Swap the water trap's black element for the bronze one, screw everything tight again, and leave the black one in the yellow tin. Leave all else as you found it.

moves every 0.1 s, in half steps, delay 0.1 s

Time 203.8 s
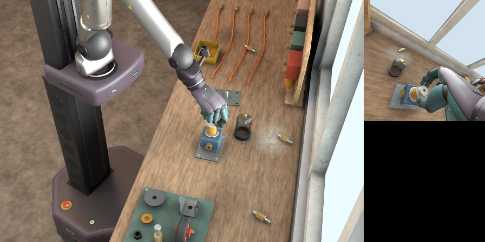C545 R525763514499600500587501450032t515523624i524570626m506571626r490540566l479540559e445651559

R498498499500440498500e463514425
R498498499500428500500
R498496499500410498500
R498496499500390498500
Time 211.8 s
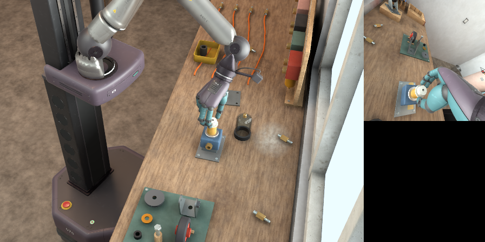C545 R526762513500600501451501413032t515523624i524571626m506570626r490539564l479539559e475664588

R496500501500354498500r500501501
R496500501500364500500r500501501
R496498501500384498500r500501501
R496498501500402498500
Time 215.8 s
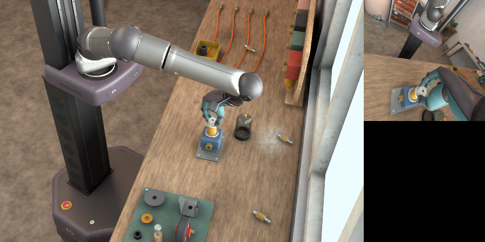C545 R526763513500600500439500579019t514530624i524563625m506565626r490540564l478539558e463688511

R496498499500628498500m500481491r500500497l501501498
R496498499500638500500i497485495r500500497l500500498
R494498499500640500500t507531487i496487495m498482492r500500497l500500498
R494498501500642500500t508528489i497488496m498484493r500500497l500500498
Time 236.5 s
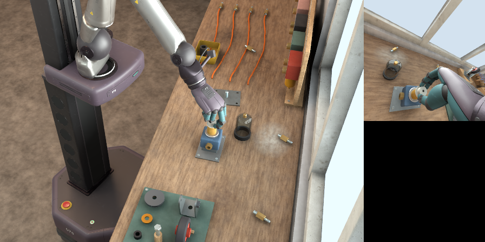C545 R525763513501600501573500432018t515531624i523562625m505566626r490543556l478542551e450651568

R494500501500570502500e552520572
R494500501500586502500
R494500501500606502500e573540573
R494500501500620502500t505524491m500481492
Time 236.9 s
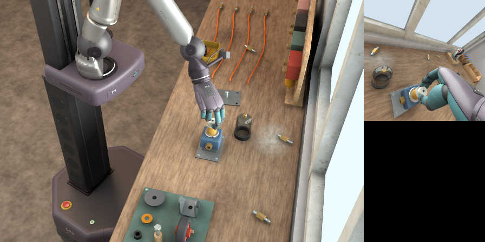C545 R526763513501600500535500406019t513531624i523561625m506567626r490543556l478542551e462656584

R494500499501632504500
R494500501502636501500
R495500503502628501500
R495500503502614501500
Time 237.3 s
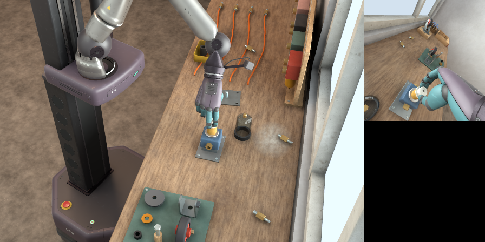C545 R526763513501600500470500405019t512531624i524561625m507567626r490543556l478542551e474664590

R493500506502596501500t509524492
R493500506504584501500
R497500503502570500500t512522492m498490496
R497500503502560501500t513521493m498491497
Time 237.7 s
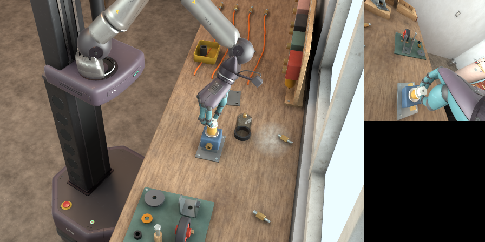C545 R526763513501600499421500439016t509531623i524561625m508563625r490543556l478542551e487674589

R497500503502540501500t514520493i498489496m498491497
R497500503502522500500i498490496
Ri498489495
hold
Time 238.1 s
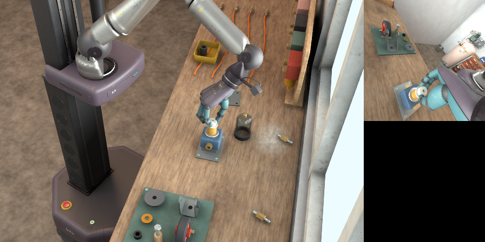C545 R526763513500600499407500463016t513531624i524561625m506564625r490543556l478542551e492679585

Rt509521492i497487495m500490496
Rt509523491i496486495m500489496
R495498503502510500500
R495498503502524500500
R495500503502536500500
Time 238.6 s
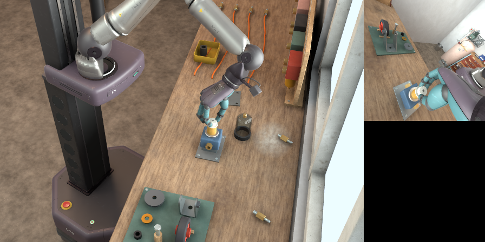C545 R526763513501600499406500466016t513532623i525561625m507564625r490543556l478542551e492679585

R495500503502540500500t510522492i496487495
R495500505502532500500
Rt512521492m499490496
R495500505t513520493i497488496
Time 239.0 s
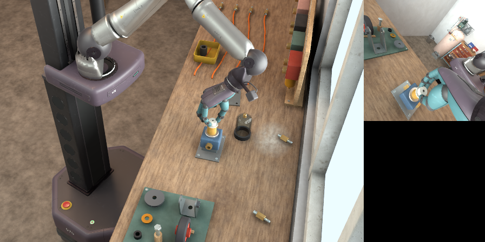C545 R526763512501600499401500485016t511532623i524560625m507564625r490543556l478542551e495682581

Rm499491496
Rt513519493
Rt512517494i497490496m500492497
R495498505t505508498i498495498m500496499
Rt499500500i500501500m500501500
R495496505t499498500i500503500m500503500
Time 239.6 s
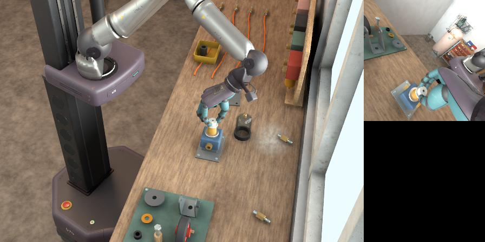C545 R526763512501600499401501487017t512531624i525560625m507564625r490543556l478542551e495682581

R495494505t500496500i500505500m500505500
R497478503500492500500t501487500i500512500m500512500r500498502l500499501
R500454498500482500500t502476500i501525499m500522500r500499504l501498505
R514436507500454500500t503479500i498523500l500499503
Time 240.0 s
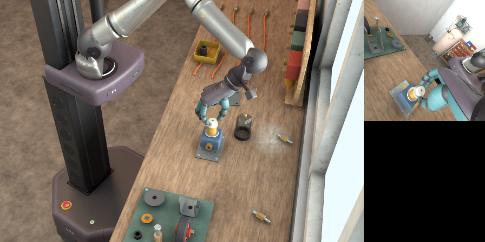C545 R526761514500600500401500485034t512522624i526570625m507573625r490542557l478542552e495682581

R535430518500424500500t502487500i498514500r500499506l501498505
R560446535500400500500i498503500l500499504
R578468543500388500500r500499505
R588488549500384500500r500500502
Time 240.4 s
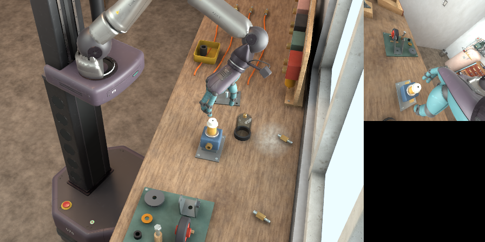C545 R534750518500600501422501437069t514505624i524588625m507588625r490540564l478539558e486673588

R590498550498384500500r500500502l501500502
R583512546498386499500
R572530540498390499500
R548546527500410498500
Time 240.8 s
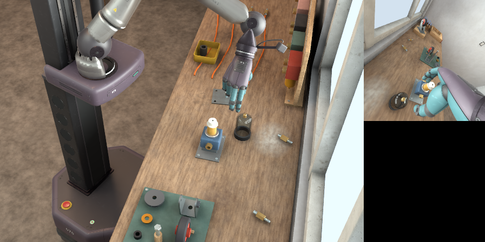C545 R548751525500600500471500404069t514505624i524588625m507588625r490540566l479539560e481670592

R525550517500436498500
R508538506500464498500
R500522500
hold
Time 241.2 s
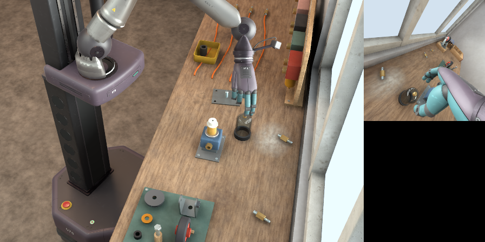C545 R553759528500600500508500400069t514505624i524588625m507588625r490540566l479539560e478667592

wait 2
R496498499
hold
R496504499t501503500i500498500m500499500
R495526495502502500500t501508500i500496500m500497500r500500499l500500499
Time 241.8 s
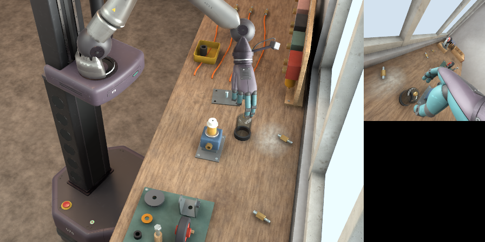C545 R553759527500600500508500400069t514505624i524588625m507588625r490540566l479539560e478667592

R492550494t500502500i500498500m500498500r499500500l500499500
R492568494l500499500
R495572497r500500501l500500501
R496568499
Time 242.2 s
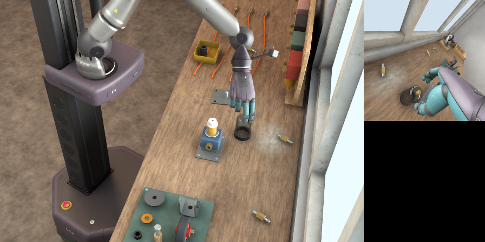C545 R552769527500600501507501400063t515508624i524586625m507586625r490540566l479539560e482671592

R498556499
R498532499
R498514500l500500499
hold
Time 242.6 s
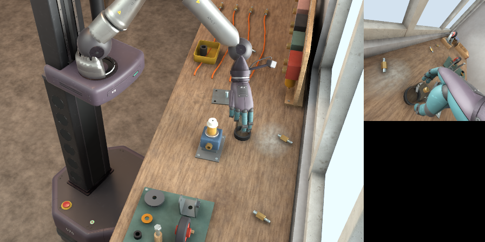C545 R552777527500600501507501400064t515507624i524586625m507586625r490540567l479539560e486674593

hold
hold
Rt500509500i500491500m500492500
Rt500513500i500487500m500488500
Rm500488500
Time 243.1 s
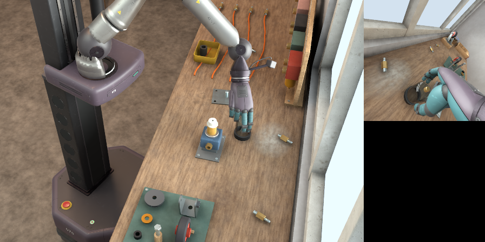C545 R552777527500600501507501400056t515511624i524581625m507582625r490540567l478539559e486674593

Rt501504500i499500500m500500499r500500499
Rt502517497i499494499m499497498r500500497l501501498
Rt503531493i498488498m499491497
R498490499500498500500t503532491i499483497m499487496r500500497l501500497
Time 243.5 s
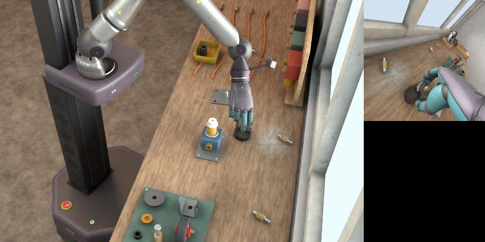C545 R552777527500600501507501400046t515517624i524579625m506577624r490540565l479539558e486674593

R498464499500494500500t503533490i498478495m500482495r500500497l500500498
R498432499500480500500t503533490i498477495r500500497l500500498
R496398499500456500500r500500497l500500498
R496376499500434500500t503533490i498479496m500484496r500500497l501501498
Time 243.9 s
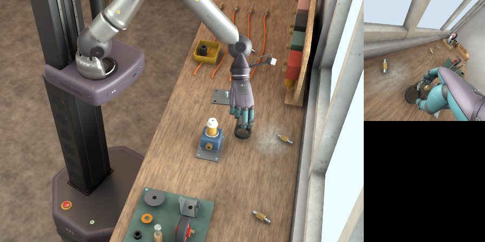C545 R552770527500600501514501401044t515518624i524577625m506576624r490540561l479540555e480668591

R496364499500418500500t503531491i498482496m500486496l500501498
R495368497500414500500t502528492i498484497m500488497r500501497l500501498
R488390495500412498500t502525494i498486498m500489498l500500498
R482414492500412498500t502523495m500490498l500501498
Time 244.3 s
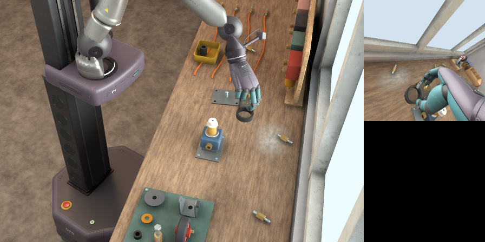C545 R552749527499600501557501418044t514518624i525577625m506576625r490541558l479541553e460655579

R477438489500412498500t502522496i498487498m500491498r499501499
R472458486498414500500t502520496
R470474485498414500500r500501499
R465484484500414500500r500501499
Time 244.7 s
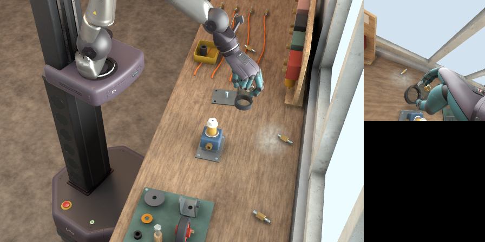C545 R549739525499600501587501451044t514517624i525577626m506576625r490542557l478542551e450651569

R465490482501412498500t503524495i498486497m500490497
R462494480501408498500t503526494i498484497m500488497r500501499
R457500477502400500500t503527494
R451500477502388500500t503527493
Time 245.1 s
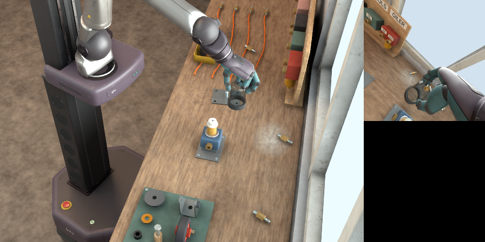C545 R543737522499600499600501507044t514517624i525577625m506576625r490543556l478542551e445652557

R447502476502380500500
R446502474502376500500
R444504473502374501500
R446506472500374502500t503526494i497485497m500489497
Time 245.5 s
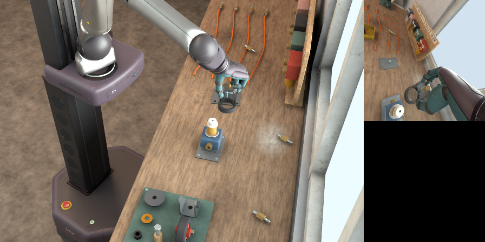C545 R536737518500600499578501562044t514517624i525577625m507576625r490543556l478542551e448655546

R449512475500378502500
R456520480501384504500
R468530487501402504500t503525494m500490497
R482534492501424504500
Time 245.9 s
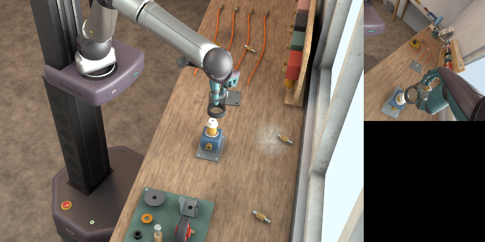C545 R527738514502600499518501598044t515517624i524577625m507576625r490543556l478542551e454663533

R491528498501452504500
hold
hold
hold
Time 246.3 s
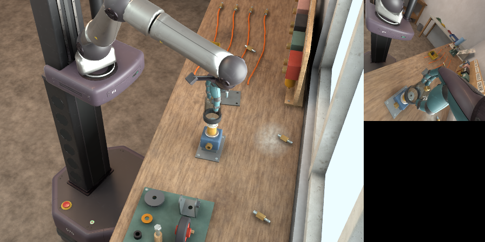C545 R525743513500600500483500599044t515517624i524577625m507576625r490543556l478542551e460669529

R496500501
hold
R498516500500488500500
R502538500500474500500
R502558501500454500500e541530490
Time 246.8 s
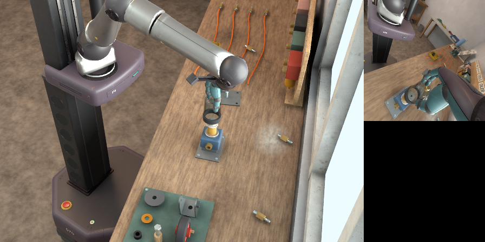C545 R525744513500600500479500598044t515517624i524577625m507576625r490543556l478542551e462670528

R502566501500442500500
R499556502500448500500
R498544500500464500500
R496530501500482500500
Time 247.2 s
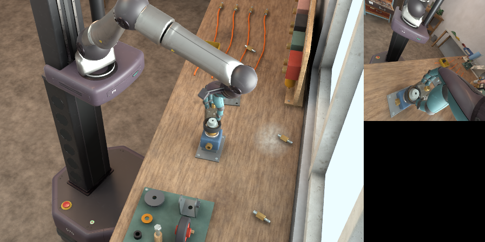C545 R526755513500600500451500587044t515517624i524577625m507576625r490543556l478542551e468675527

R496524501
R496518501
R498510500
hold
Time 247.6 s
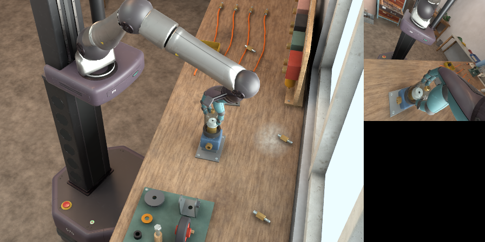C545 R526759513500600500447500585044t515516624i524576625m506575625r490543556l478542551e469676526

Rt502528494
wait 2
R496500499500516500500
R494500499500536500500
R492500500500574498500
